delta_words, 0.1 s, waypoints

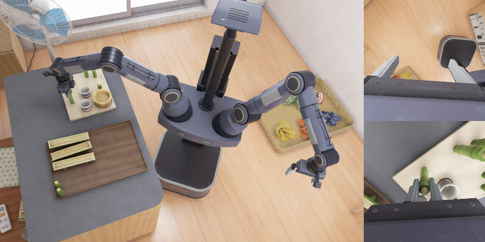R -448 1397 940, 0 100 0, 9 0 100, 21. L 687 1234 460, 0 100 0, -96 0 28, 110. Camera 1509, 10 86 50, 99 -12 0

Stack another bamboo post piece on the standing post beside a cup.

R right 0 tipaway 0 open 19 L right 0 tipaway 0
